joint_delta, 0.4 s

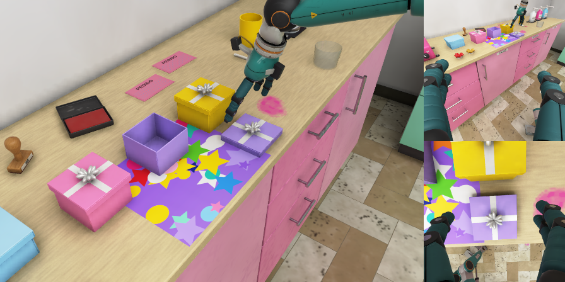R joints 82 137 -86 93 -66 58 -70, 290 -718 94, 19 -20 -96, -71 -70 1, 121, tips 0 -70 146, 12 68 147, -12 68 147. L joints 55 41 14 123 -74 83 -115, 427 103 223, 9 -96 -26, -100 -7 -7, 126, tips 0 75 145, 12 -74 147, -12 -74 147. Torso joints 395. Camera 482 -20 584, -12 -75 -65, -99 16 0

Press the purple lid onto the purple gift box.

R494551456597490431522499t500500500i500500500m500501500 L500500500500500500501500
